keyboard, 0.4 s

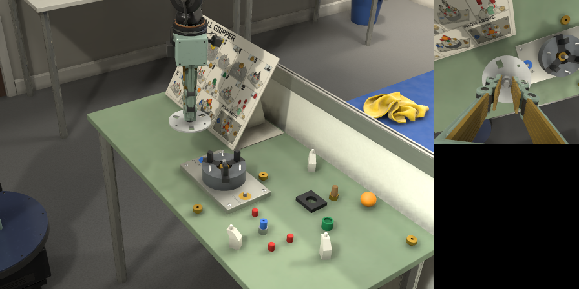R -70 786 1373, -2 100 1, 14 2 -99, 23. Base. Camera 1693, 1 55 84, 100 -1 0

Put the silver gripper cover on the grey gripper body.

> d59 s84 e3 x11
